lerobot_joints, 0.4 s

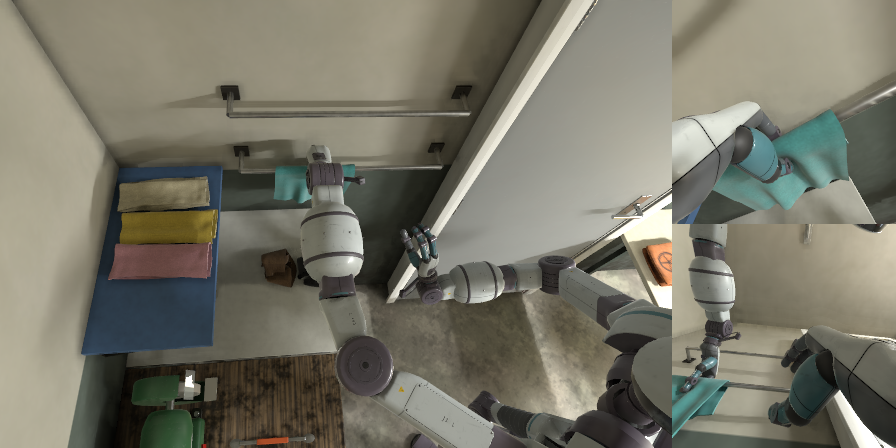R joints 47 33 -65 97 -112 -84 116, 689 -110 1103, 90 -15 41, -41 6 91, 69, tips 21 13 153, 30 103 155, 6 103 154. L joints 108 21 -82 57 82 -51 6, 991 27 1216, 15 -9 -98, -84 51 -18, 0, tips 22 -46 154, 30 -67 156, 5 -66 154. Torso joints 525. Base. Camera 474 547 2227, 31 -38 -87, -68 -73 8
{"right_j1.pos": 47.0, "right_j2.pos": 33.4, "right_j3.pos": -64.5, "right_j4.pos": 96.9, "right_j5.pos": -112.0, "right_j6.pos": -84.5, "right_j7.pos": 115.9, "right_grip.pos": 58, "right_thumb_x.pos": 21.3, "right_thumb_y.pos": 13.1, "right_thumb_z.pos": 153.0, "right_index_x.pos": 29.7, "right_index_y.pos": 102.9, "right_index_z.pos": 154.8, "right_middle_x.pos": 5.7, "right_middle_y.pos": 103.0, "right_middle_z.pos": 154.4, "left_j1.pos": 108.0, "left_j2.pos": 21.3, "left_j3.pos": -82.4, "left_j4.pos": 57.4, "left_j5.pos": 82.5, "left_j6.pos": -50.9, "left_j7.pos": 5.7, "left_grip.pos": 0, "left_thumb_x.pos": 21.7, "left_thumb_y.pos": -45.8, "left_thumb_z.pos": 153.7, "left_index_x.pos": 30.5, "left_index_y.pos": -67.3, "left_index_z.pos": 155.7, "left_middle_x.pos": 5.3, "left_middle_y.pos": -66.0, "left_middle_z.pos": 154.4, "t1.pos": 525.1, "forward.pos": 0.0, "left.pos": 0.0, "turn_left.pos": 0.0}

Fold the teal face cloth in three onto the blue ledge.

{"right_j1.pos": 47.0, "right_j2.pos": 33.4, "right_j3.pos": -64.5, "right_j4.pos": 96.9, "right_j5.pos": -112.0, "right_j6.pos": -84.5, "right_j7.pos": 115.8, "right_grip.pos": 58, "right_thumb_x.pos": 21.4, "right_thumb_y.pos": 12.5, "right_thumb_z.pos": 153.0, "right_index_x.pos": 29.7, "right_index_y.pos": 102.3, "right_index_z.pos": 154.8, "right_middle_x.pos": 5.8, "right_middle_y.pos": 102.6, "right_middle_z.pos": 154.4, "left_j1.pos": 108.2, "left_j2.pos": 21.7, "left_j3.pos": -83.1, "left_j4.pos": 63.0, "left_j5.pos": 79.0, "left_j6.pos": -51.3, "left_j7.pos": 12.3, "left_grip.pos": 0, "left_thumb_x.pos": 22.6, "left_thumb_y.pos": -58.4, "left_thumb_z.pos": 150.0, "left_index_x.pos": 29.2, "left_index_y.pos": -57.7, "left_index_z.pos": 151.8, "left_middle_x.pos": 5.8, "left_middle_y.pos": -62.6, "left_middle_z.pos": 152.9, "t1.pos": 525.1, "forward.pos": 0.2, "left.pos": -0.1, "turn_left.pos": 0.0}
